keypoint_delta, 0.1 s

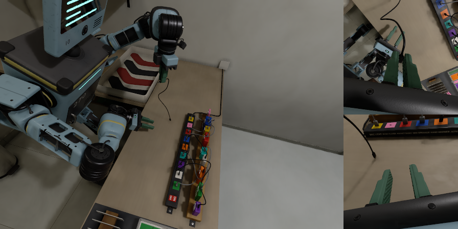R -48 703 560, 88 46 9, 10 0 -99, 31. L -3 403 576, -7 100 -2, 48 1 -88, 9. Base. Camera 767, 7 73 68, 100 -9 0

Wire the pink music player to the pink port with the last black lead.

R500504503501496502502496502 L500503500496501508505501492
